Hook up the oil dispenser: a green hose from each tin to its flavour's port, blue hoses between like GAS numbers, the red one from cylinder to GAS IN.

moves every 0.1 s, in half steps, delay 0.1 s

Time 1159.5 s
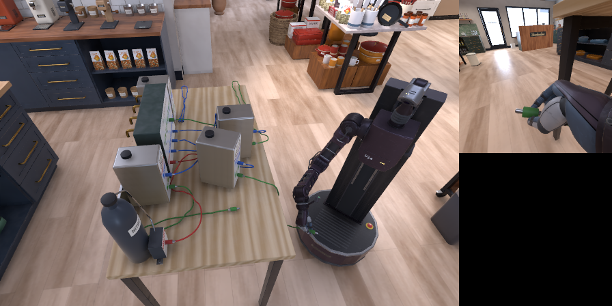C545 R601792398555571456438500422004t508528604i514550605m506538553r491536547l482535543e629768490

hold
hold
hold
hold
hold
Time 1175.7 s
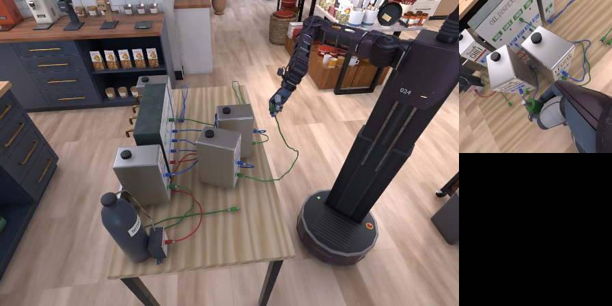C545 R544655456481550416452570553000t511535603i514542604m506538552r491536547l482535543e592600539

B528491485
B539487479
B549483474
B557480470
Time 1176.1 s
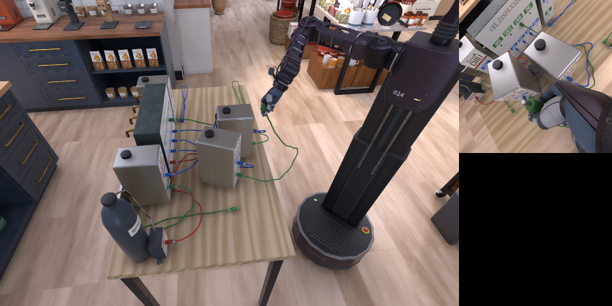C545 R532655457476550417455570555000t511535603i514542604m506538552r491536547l482535543e585601537

B560479468
B560478467
B558479469
B552482472
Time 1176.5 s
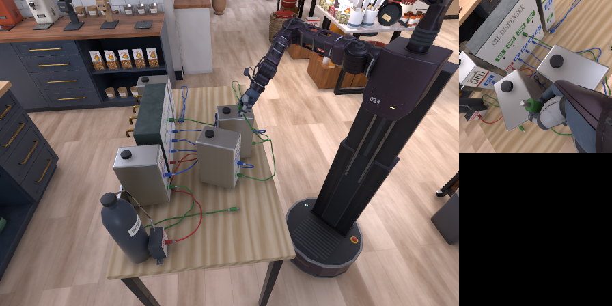C545 R507655458469550419461570559000t511535603i514542604m506538552r491536547l482535543e569600533

B545485476
B534488481
B523492488
B510496494
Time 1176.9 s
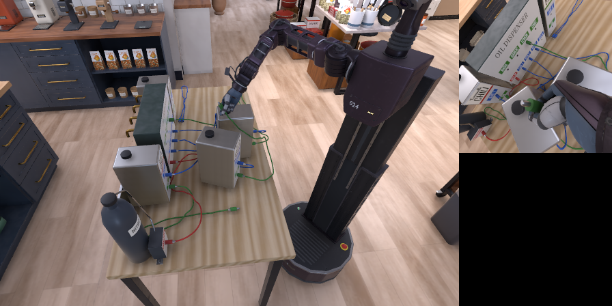C545 R490656460464551422465570562000t511535603i514542604m506538552r491536547l482535543e556600531

hold
hold
hold
hold
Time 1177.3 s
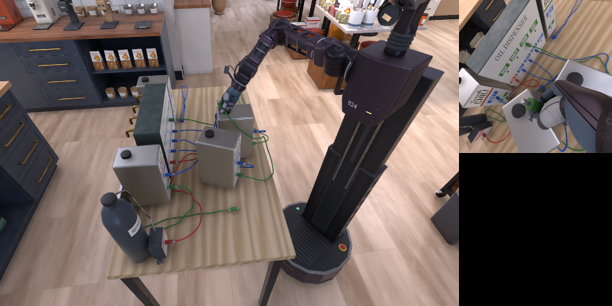C545 R490655461463550422465570562000t511535603i514542604m506538552r491536547l482535543e554600531

hold
hold
hold
hold
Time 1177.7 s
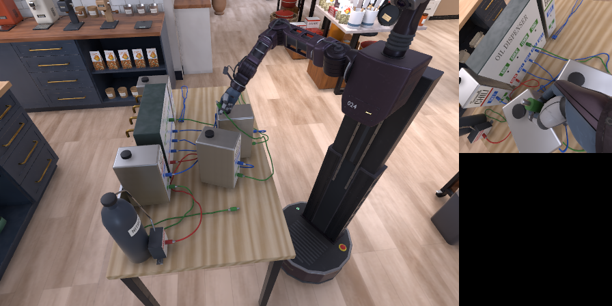C545 R489655461463550422465570562000t511535603i514542604m506538552r491536547l482535543e554600531

B499503498
B495512493
B489525486
B484539479
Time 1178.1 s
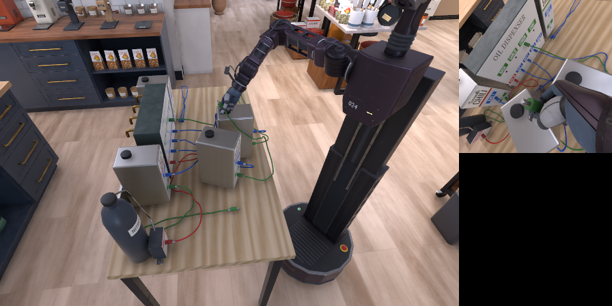C545 R491656462462550422466570562000t511535603i514542604m506538552r491536547l482535543e556600531

B480548473
B478553470
B479553471
B481548473
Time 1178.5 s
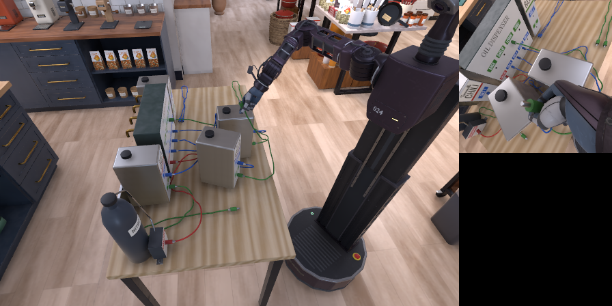C545 R515655461456550426470570565000t511535603i514542604m506538552r491536547l482535543e581600527

B485538478
B490525486
B495513493
B501507496
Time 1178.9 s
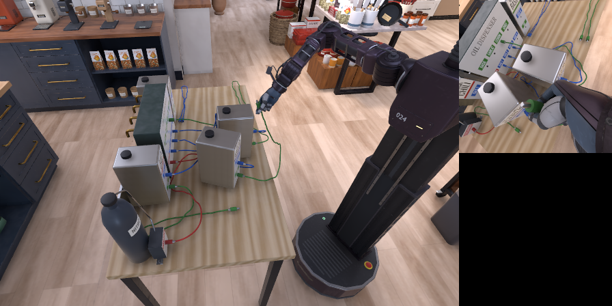C545 R529655460451550428474570567000t511535603i514542604m506538552r491536547l482535543e602600521

B507512494
B512522489
B517533483
B522541479
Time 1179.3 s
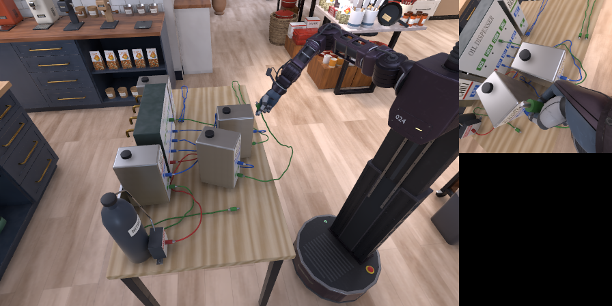C545 R529656458450550429476571567000t511535603i514542604m506538552r491536547l482535543e605601516

B526548475
B529554472
B531557470
B532558470
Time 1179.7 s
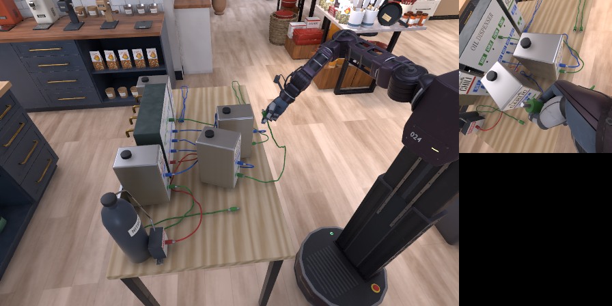C545 R533655443445550434481570569000t511535603i514542604m506538552r491536547l482535543e612601498

B531558470
B530557471
B529554472
B526548475
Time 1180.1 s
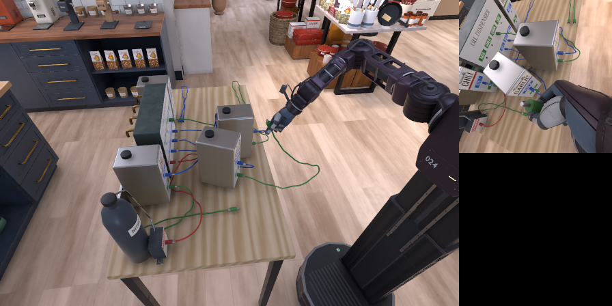C545 R536655427439550439488570570000t511535603i514542604m506538552r491536547l482535543e619600475

B522541479
B517533483
B513524487
B507514493
